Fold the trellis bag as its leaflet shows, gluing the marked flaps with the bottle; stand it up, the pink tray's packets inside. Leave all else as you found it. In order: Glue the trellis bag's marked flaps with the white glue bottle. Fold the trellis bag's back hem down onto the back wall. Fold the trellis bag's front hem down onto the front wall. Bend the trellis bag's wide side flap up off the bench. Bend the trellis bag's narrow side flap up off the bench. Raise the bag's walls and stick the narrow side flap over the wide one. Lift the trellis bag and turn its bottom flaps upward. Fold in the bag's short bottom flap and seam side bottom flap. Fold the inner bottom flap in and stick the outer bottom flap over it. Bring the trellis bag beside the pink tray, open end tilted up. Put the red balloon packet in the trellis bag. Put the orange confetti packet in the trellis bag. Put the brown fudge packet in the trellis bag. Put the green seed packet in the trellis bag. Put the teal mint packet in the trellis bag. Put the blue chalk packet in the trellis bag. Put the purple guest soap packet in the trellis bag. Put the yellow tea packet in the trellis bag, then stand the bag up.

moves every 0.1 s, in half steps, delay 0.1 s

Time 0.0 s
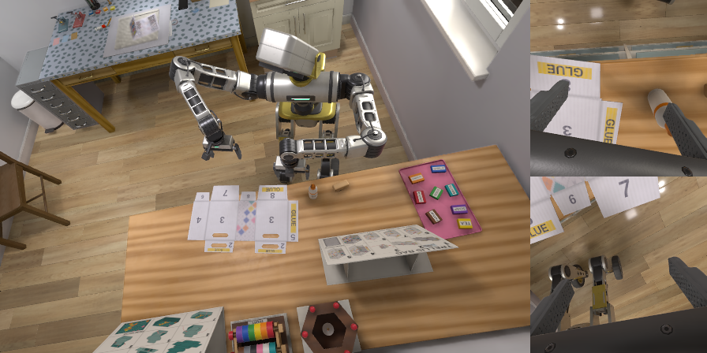C562 R419748402500600500401500516110e388687467 L486766382500600500599500485110e558719387

hold
R498500500
R494500503500504500500
R487498506498508500500
R479496509496512499500
R474496514494516499500
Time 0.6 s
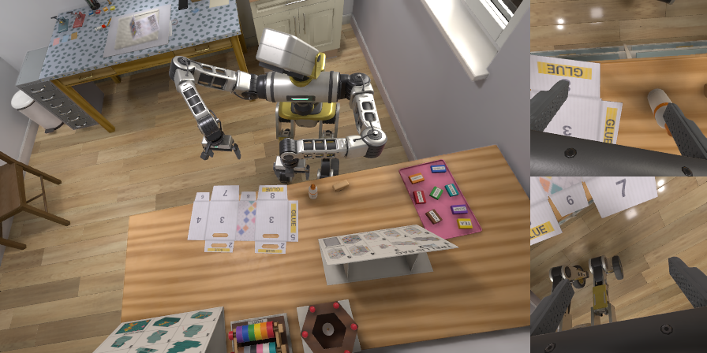C562 R418748403500600499402500518110e387688469 L486766382500600500599500484110e558719387

R468498517493522497500e484520539
R465500520493526495500e483526543
R463504524493528495500e479536546
R468508525493528493500e475546547
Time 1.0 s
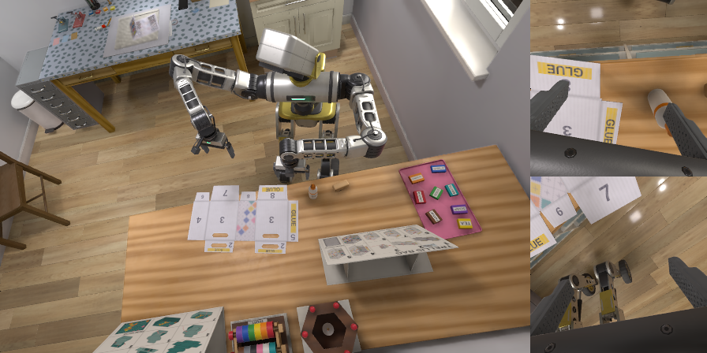C562 R412748406502600495405503531110e384693477 L486766382500600500599500484110e558720387

R473512522493530491500e474554543
R481518519492530489500e476562538
R490522516492526487500e479568532
R502524510492524485500e481574519
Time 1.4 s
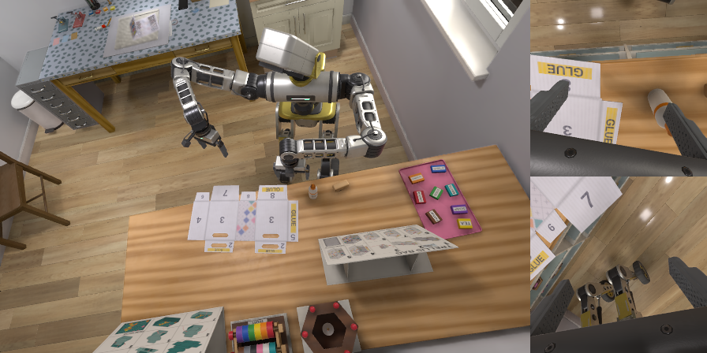C562 R406750411506599489414511550110e378704486 L486766382500600500599500484110e558719387

R512526502494522485500e481576509
R522526497494518485500e485576496
R533522489494512487500e487576482
R542518483494508487500e491572469
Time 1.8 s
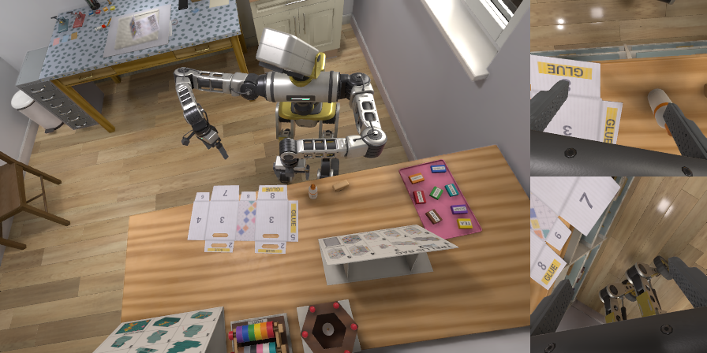C562 R407755412514597481426523563110e375721488 L486766382500600500599500484110e558719387

R547514480494506489500e496566460 Le500500502
R553508477493504491500e497556456
R557500477491500493500e502548447
R557498479493500495500e505538442
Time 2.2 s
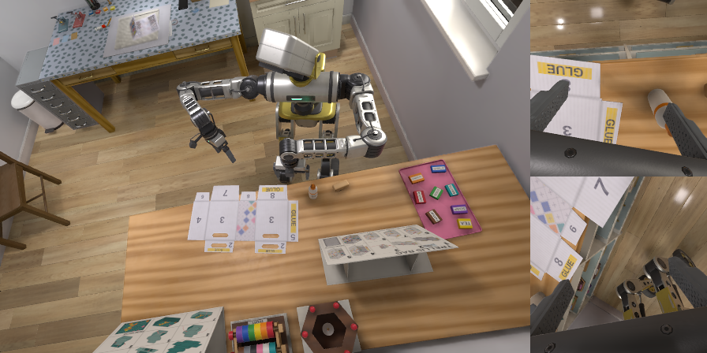C562 R417759408522594474432534566110e373734480 L486766382500600500599500484110e558719387

R553494479494498499500e505528442
R548492482494496499500e508516448
R542492485494496499500e507512456
R537492488494498501500e506504463
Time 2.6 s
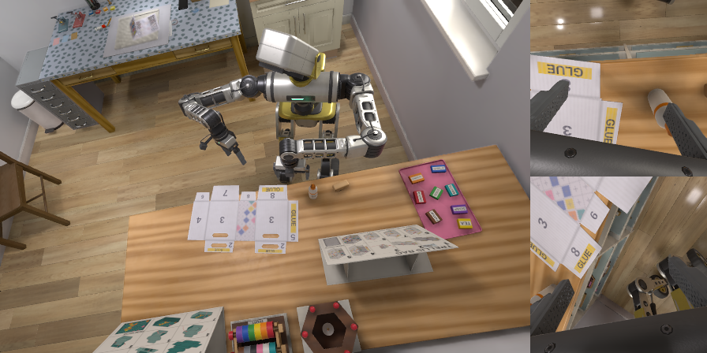C562 R429758404524592470432538563110e374741468 L486766382500600500599500484110e558719387

R529492491e505502469
R521494495496498501500
R512498498
hold
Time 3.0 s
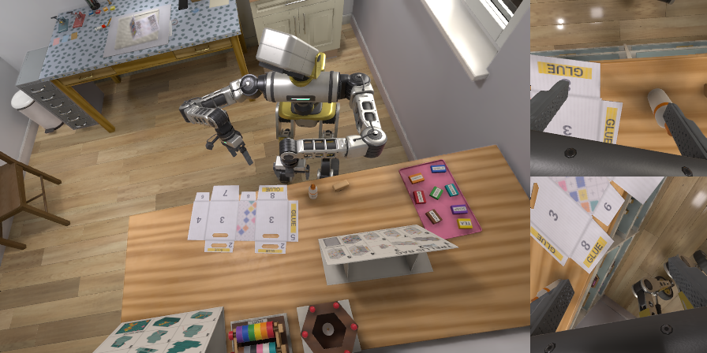C562 R435756402524592468431539561110e376742462 L486766382500600500599500484110e558719387

hold
hold
B500500495
B500500485
B500500473
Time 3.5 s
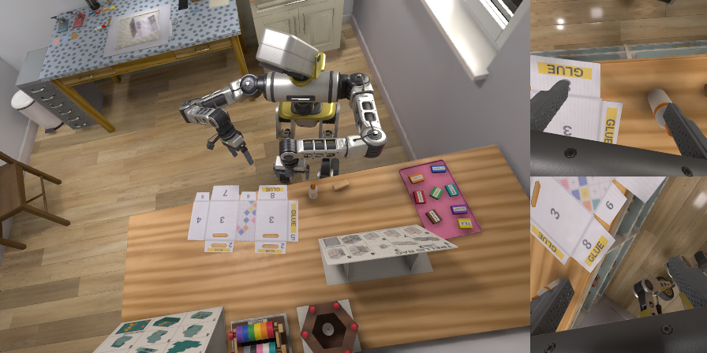C562 R436756402524591467431540560110e376742462 L486766382500600500599500484110e557719387

L498500500 B500500462
B500500452
L498500500 B500500443
R498500502 B500500435
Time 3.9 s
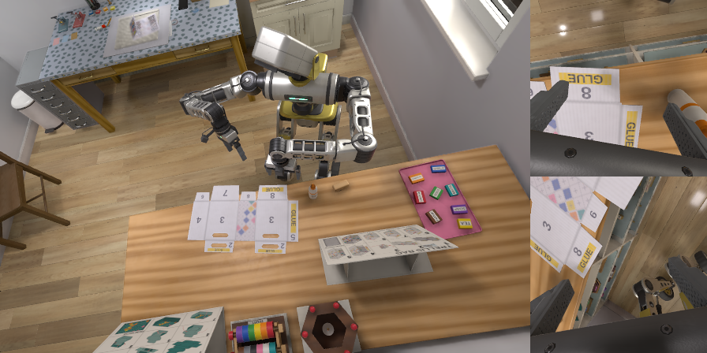C562 R427756410520591465438540567110e374742475 L475766385500600500597500474110e547719382

B500500428
B500500424
B500500421
B500500420
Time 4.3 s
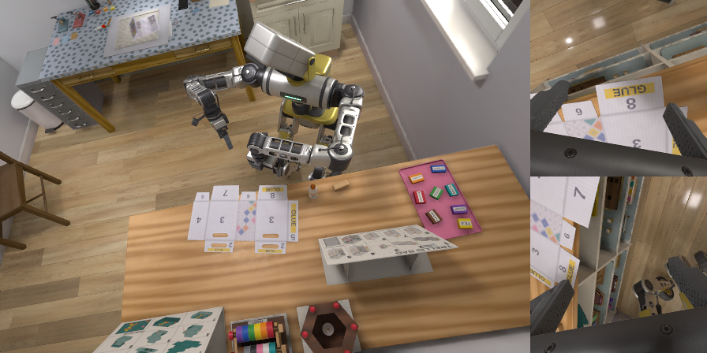C562 R414756427513591461453540579110e376742503 L456766393500600500589500455110e525719375

B500500420
L500500502 B500500422
B500500427
B500500433
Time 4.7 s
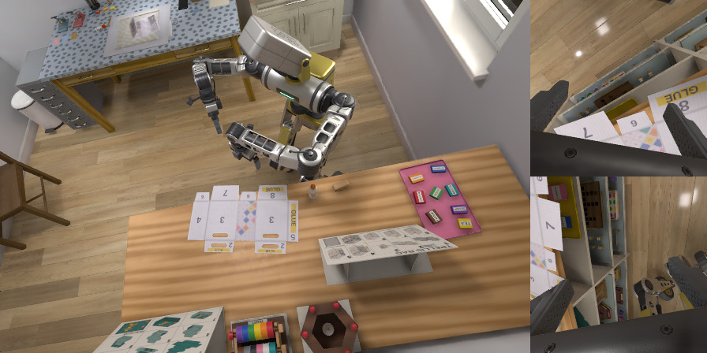C562 R404756450503591459473540587110e384742532 L437766407500600500576500435110e500719373

B500500440
B500500448
R500500498 L500500498 B500500458
B500500469
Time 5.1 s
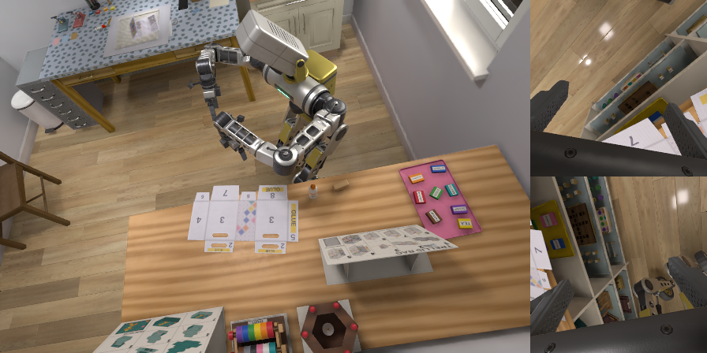C562 R400756469496591459489540591110e396742553 L424766421500600500563500422110e480719376

B500500481
B501500492
R500500498 L502500498 B508500499
B520500501
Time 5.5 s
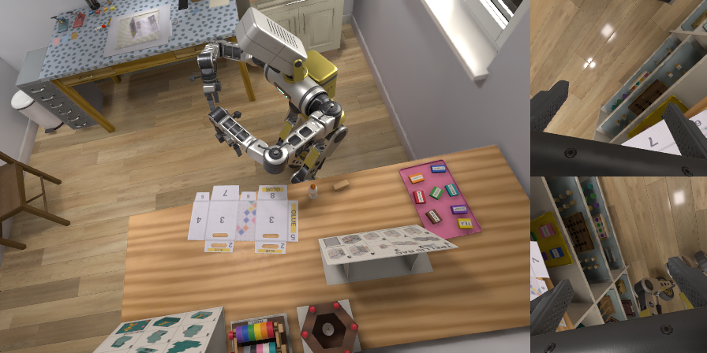C562 R399756475493591460495540592110e400742560 L420766426500600500558500418110e473719378

B535500500
B548500500
B557500500
B561500500
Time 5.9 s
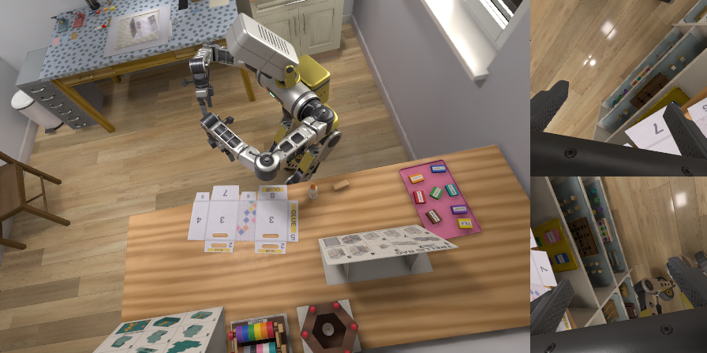C562 R389756468493591460495540592110e389742552 L410766418500600500558500418110e463719370

B561500499
B557500499
B549500500
B537500500
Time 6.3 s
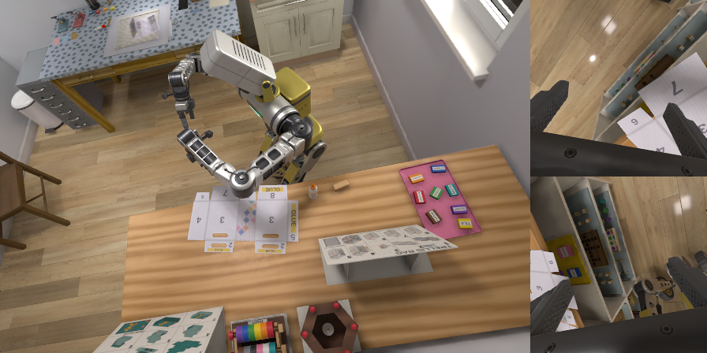C562 R367756453493591460495540592110e369742537 L389766403500600500558500418110e442719355

B523500500
B508500501
B500500507
B498500518
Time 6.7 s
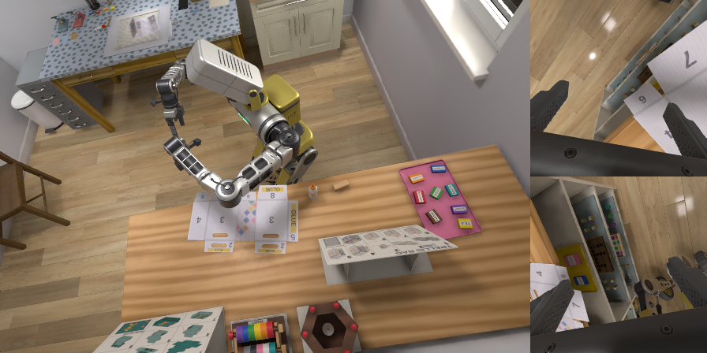C562 R358756446494591460495540592110e359742531 L379766396500600500558500418110e433719348

B500500530
R499500496 B500500542
R502500498 L502500498 B501500552
B501500561
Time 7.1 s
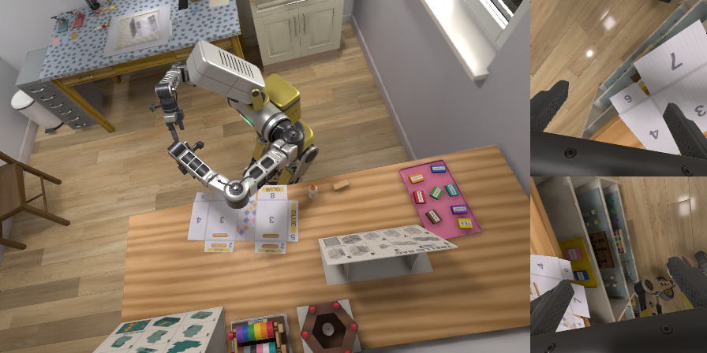C562 R360756438497591459487540591110e354742522 L385766390500600500564500423110e442719347

B501500569
R500500498 B500500574
B500500578
B500500579
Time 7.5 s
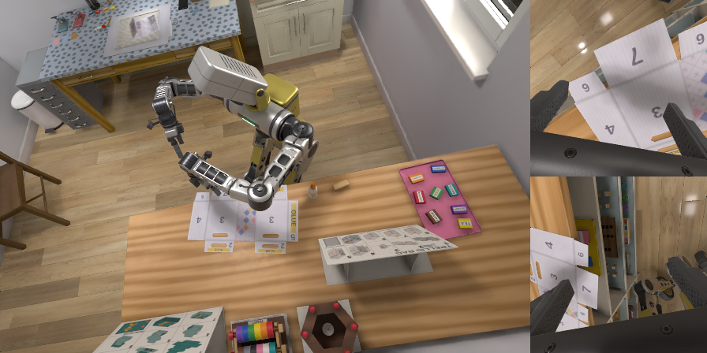C562 R365756417505591460470540587110e342742499 L399766376500600500578500437110e463719344

B500500579
B500500576
B500500572
B500500566
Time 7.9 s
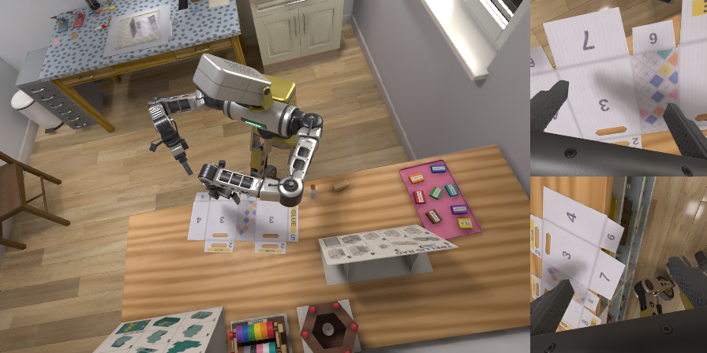C562 R376756395514591462451540577110e335742469 L418766363500600500590500457110e488719347

B500500558
B500500549
B500500538
R498500502 B500500526
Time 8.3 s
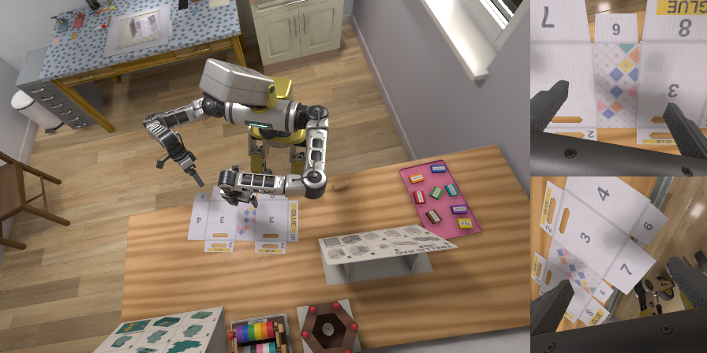C562 R387756381520591465438540567110e334742446 L435766356500600500596500474110e507719353

L498500500 B500500514
hold
L498500500
hold
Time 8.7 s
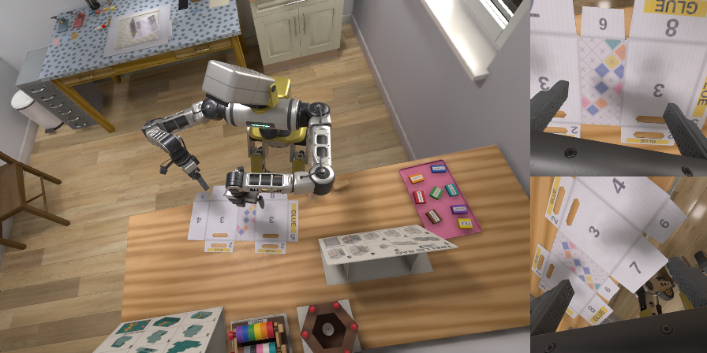C562 R391756377522591466434540564110e334742440 L440766355500600500598500479110e512719355

hold
hold
R549514500512506484470 L509480493497464507500
R599526498521514466500 L518460487496426511500
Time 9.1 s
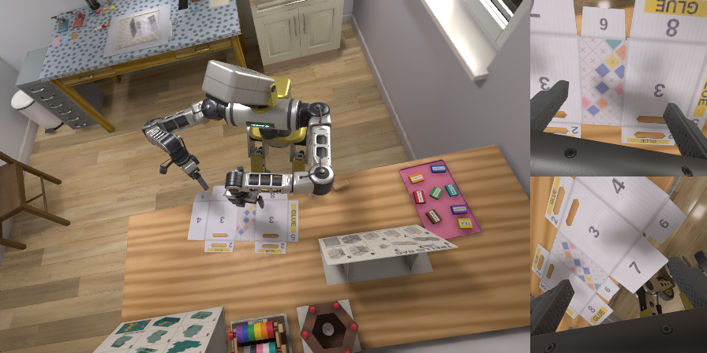C562 R391756377523591466435540565108e334742440 L440766355500600500598500481110e511719355

R623530497526516459500 L525450482494410513500
R621530499526518459500 L523450482494410513500
R619530499526518459500 L521450482494410513500
R619528499526516457500 L523450482494410513500
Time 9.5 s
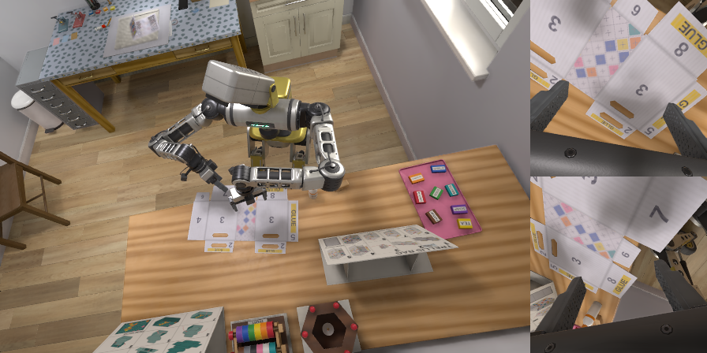C562 R417763377546586479457543579080e340751426 L444755351492599492589510543110e519714356

R619526497526516457500 L525450482497412517500
R619526497526518459500 L523450482499412520500
R619526495526518459500 L523450482500412522500e535472515
R619526495526516457500 L521450482502412524500e535470517
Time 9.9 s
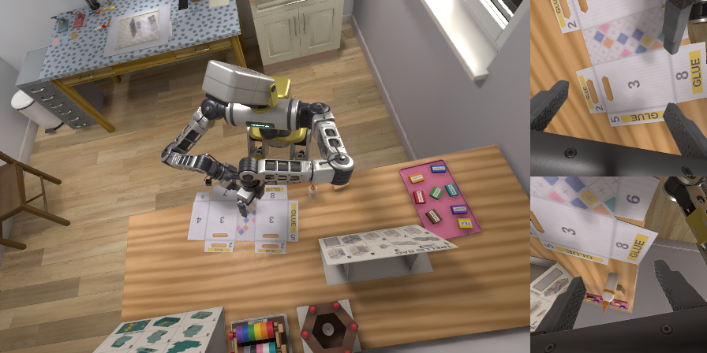C562 R442768376568572487479536591080e350763417 L450745347487598484543520588110e526708358

R616524494526516457500 L524450484502412526500
R616524494526518459500 L523450482502414528500
R616524494526518459500 L523450482502414528500
R614524494526518457500 L523450482505414530500
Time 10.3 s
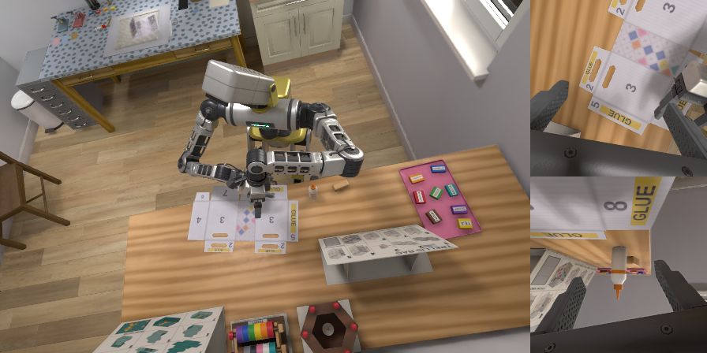C562 R467774375585551490499520598080e364777413 L454734343481595475478521595110e533703362

R614526492526518457500 L524450484507416533500
R606524491522516462500 L524450484510418537500
R566516494515512477500 L523448482510418539500
R522506497505506491500 L523448482510418539500e526480522
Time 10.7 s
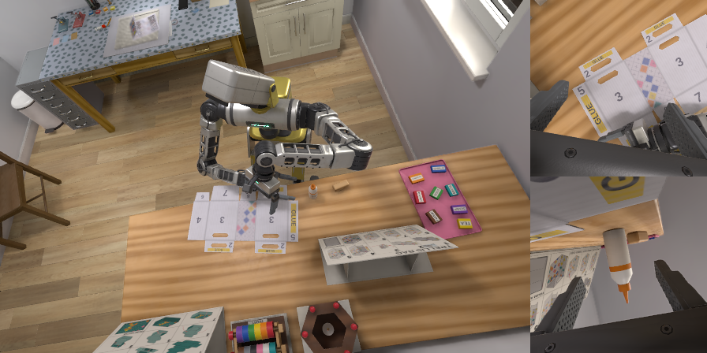C562 R488778373595529487512503599080e382791417 L459725340476592468429506570110e539699365

L521448482510418539500e524478523
L521452482510424535500e517480520
L514472488505452521500
L505490495501482508500
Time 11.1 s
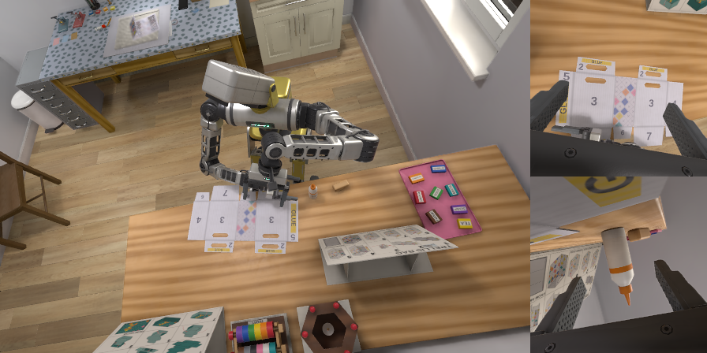C562 R491778373596526485515500599080e384793419 L464713336473587459404476514110e544695370

hold
hold
R526506496
R550514494
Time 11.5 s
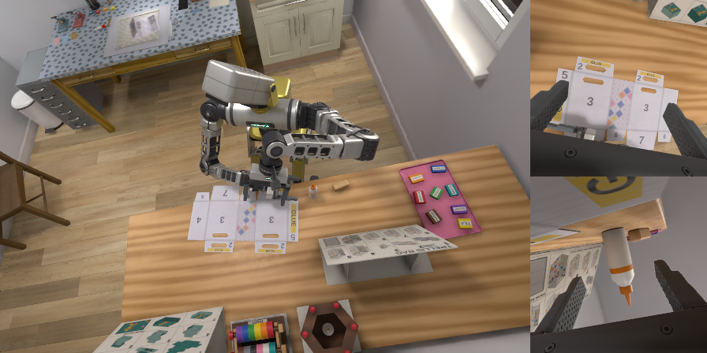C562 R491779373595526485515500599080e384793419 L464712336473587458404475511110e544694370

R560516493
R558516493500500500464
R554514493
R548512494
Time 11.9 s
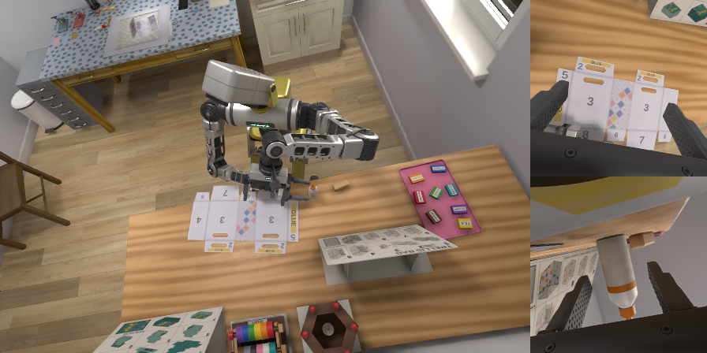C562 R504782371596526486515500599049e393794416 L464712336473587458404475511110e544694370

R541510493
R534510495
R520506497
hold
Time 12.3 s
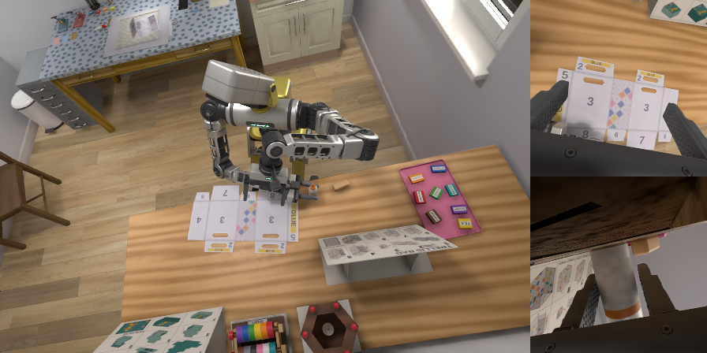C562 R512784370596526486515500599044e401794414 L464712336473587458404475511110e544694370

R500500500
hold
R500500500500500500497
R500500500500500500496
hold
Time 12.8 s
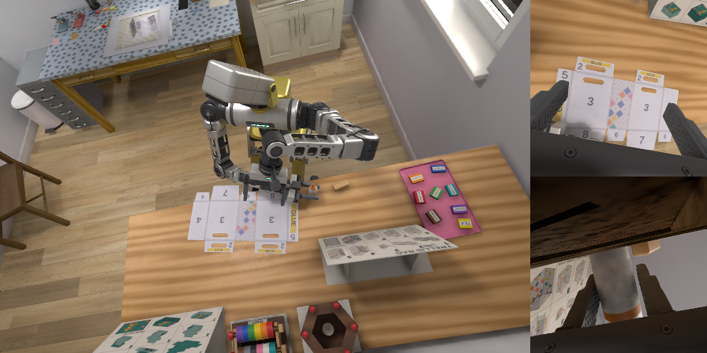C562 R512784370596526486515500599041e402794414 L464712336473587458404475511110e544694370

R500500500500500500497
hold
R500500500500500500497
hold
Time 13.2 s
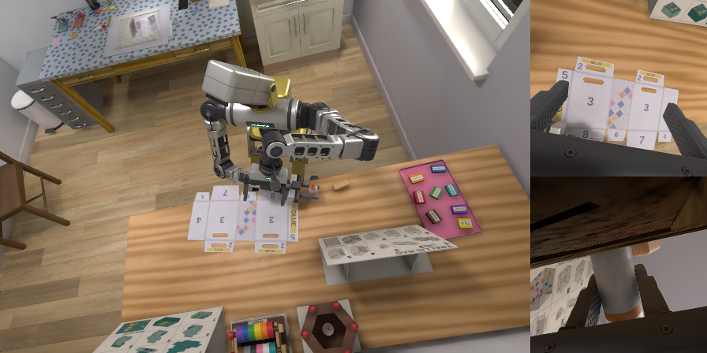C562 R512784370596526486515500599035e402794414 L464712336473587458404475511110e544694370

hold
R500496500
R500476500
R500452500
R500440500
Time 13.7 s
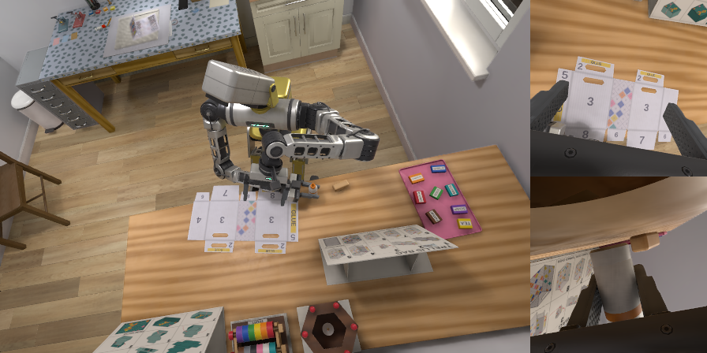C562 R512781370596526485515500599035e402794413 L464712336473587458404475511110e544694370

R500444500
R500464500
hold
hold
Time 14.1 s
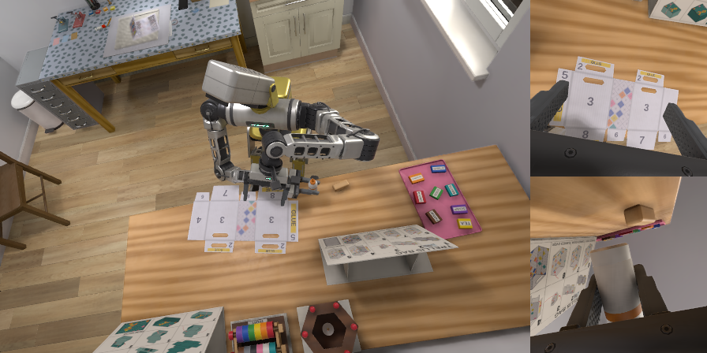C562 R512772370596526486515500599035e404791409 L464712336473587458404475511110e544694370

hold
R460486476485500519500
R419472452469502537500
R398464441463502544500
R398468443465502544500
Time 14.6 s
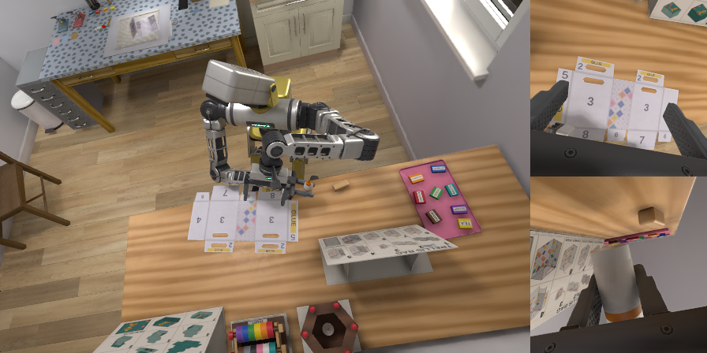C562 R504769365591536482515512598035e398786403 L464712336473587458404475511110e544694370

R398474441467500546500
R395482440469496547500e442430465
R393494440471494549500
R391502440473492549500
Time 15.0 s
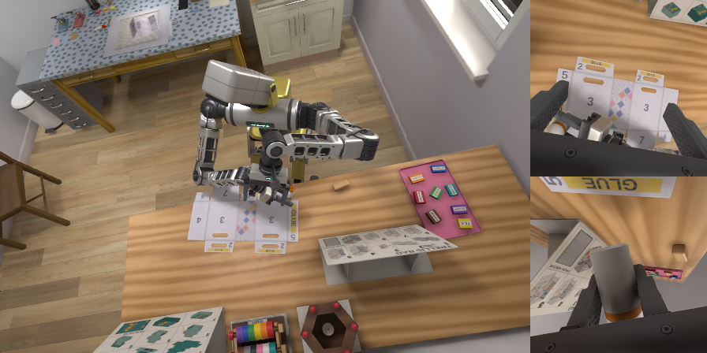C562 R482763353576558470505540592035e385771393 L464712336473587458404475511110e544695370

R391504440473492549500
R389504439474492551500
R389502439474492551500
R389502439474492551500
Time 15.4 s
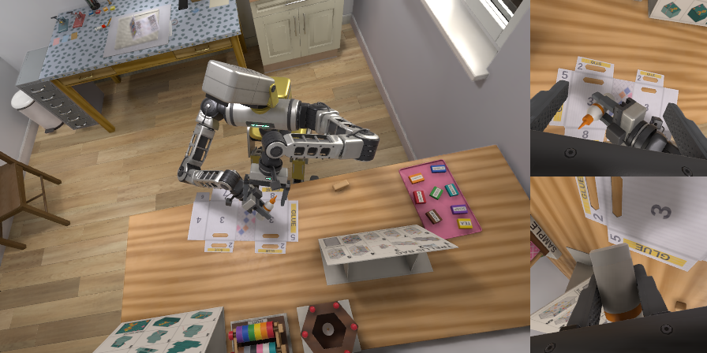C562 R459764341553575461483555582035e374758391 L464712336473587458404475511110e544695370

R389502439474492551500
R389502439474492551500
R389500439474494551500
R389498439474494551500
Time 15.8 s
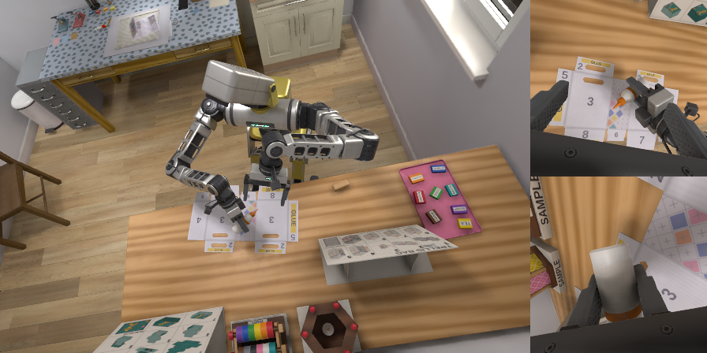C562 R435764328526581448456558569035e365748393 L464712336473587458404475511110e544695370

R389498439473492549500
R391502440475492548500
R394512442479494546500
R400524445485494543500
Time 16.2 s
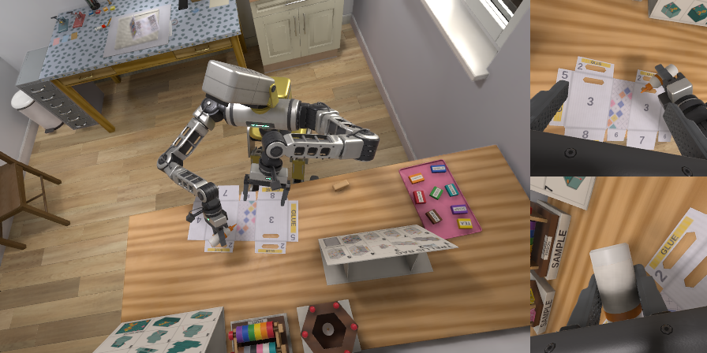C562 R414764316503576435436551557035e359743397 L464712336473587458404475511110e544695370

R402538447488496538500
R405548448490498536500
R407554450490498536500
R414552455491498534500
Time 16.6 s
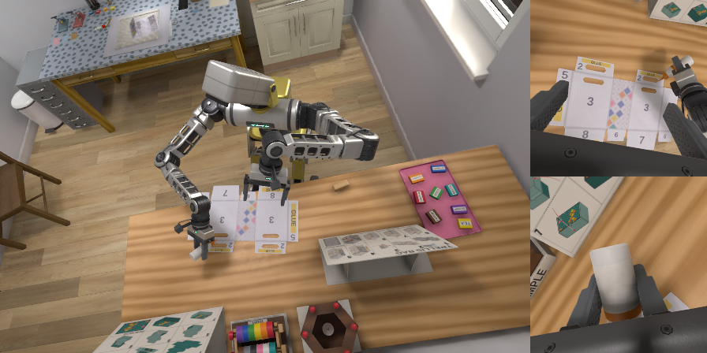C562 R390772303481565427419532549035e356744400 L464712336473587458404475511110e544695370

R445532472495498521500
R482512491
hold
hold
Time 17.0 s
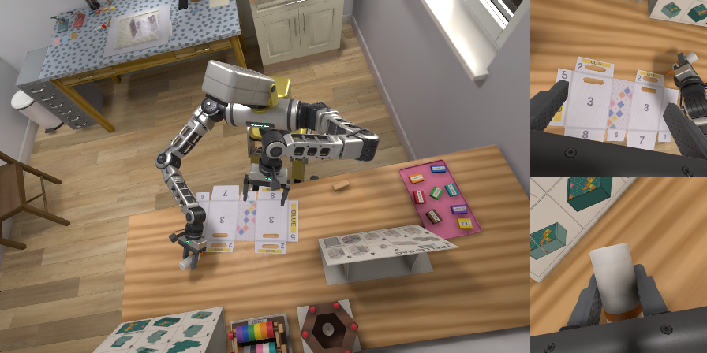C562 R378779297472559424414520547035e356746401 L464712336473587458404475511110e544695370

hold
hold
R502508500
R504518501
R504524501
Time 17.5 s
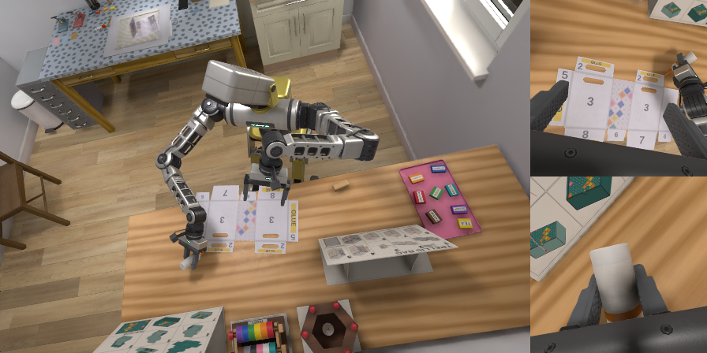C562 R378780297472559424414521547035e356746401 L464712336473587458404475511110e544695370

R506522501
R514514500
R524504500
R532500499
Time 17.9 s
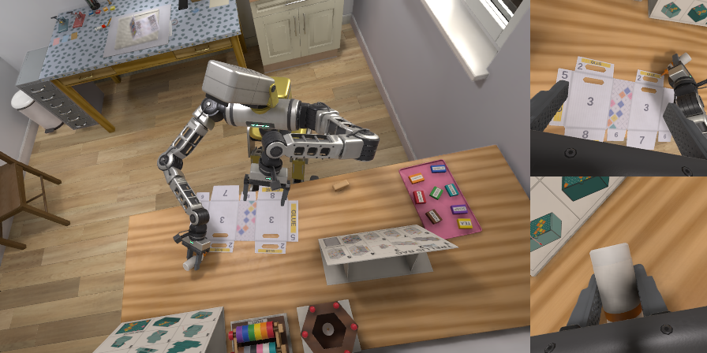C562 R380784297472559424414521547035e357748400 L464712336473587458404475511110e544695370

R532500499
R530500497
R532500497
R530500499
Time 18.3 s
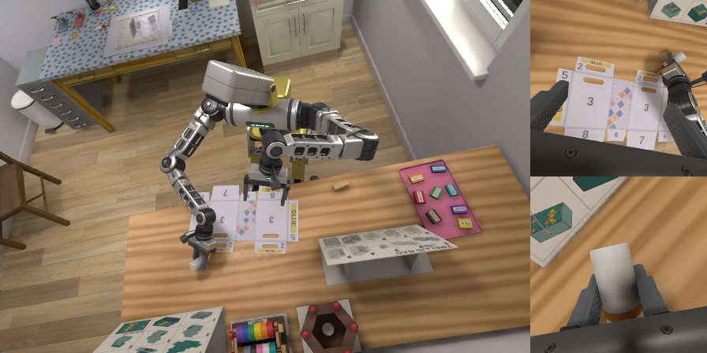C562 R387784297473559424414521547035e360749398 L464712336473587458404475511110e544695370

R532500499
R530502499
R530502499e520512489
R530502499e520512489
